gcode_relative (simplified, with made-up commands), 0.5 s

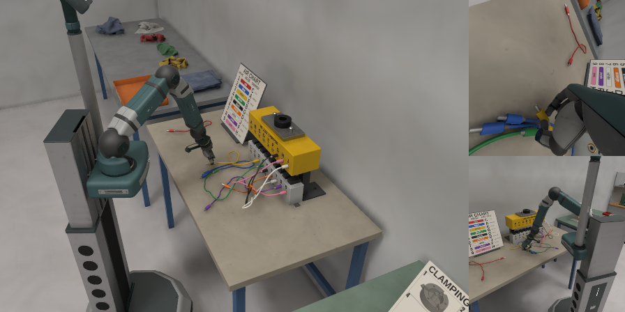R 407 396 853, 39 -27 -88, -4 95 -31, 3, tips 18 33 107, 18 58 108, 6 44 64. Base. Camera 516 -1315 2060, 0 83 -56, 100 0 -1

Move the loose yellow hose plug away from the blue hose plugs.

G91 G1 X-43.1 Y32.7 Z16.9 A7.9 B1.4 C-4.2 S0.0
M100 (middle) 0.0 0.5 -0.9
